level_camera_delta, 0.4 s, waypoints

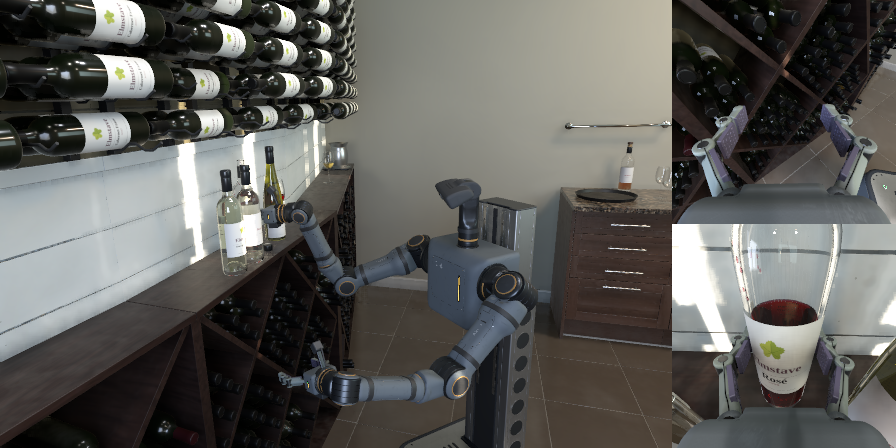R -345 380 1557, -95 10 31, 31 1 95, 72. L -133 719 1112, -57 26 78, 80 0 60, 95. Camera 1568, -1 26 97, 100 4 0

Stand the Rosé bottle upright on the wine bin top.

R500499500500500499528 L500500500500498500500
